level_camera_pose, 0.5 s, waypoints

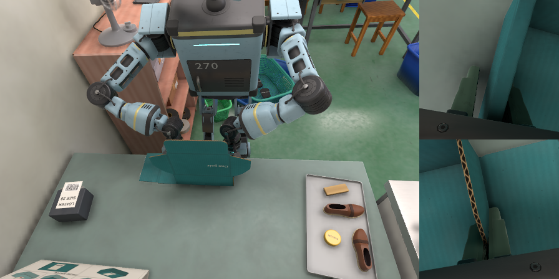R -220 922 560, -3 95 -33, -100 0 8, 3. L 22 918 539, 3 95 -32, -100 5 6, 24. Base. Camera 1280, -7 79 61, 100 9 0
R445731390497595467400500508003 L506730385503595468400505506024 B500500500

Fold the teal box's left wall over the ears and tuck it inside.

R445733390498595467400501508000 L508734384511593464401514505029
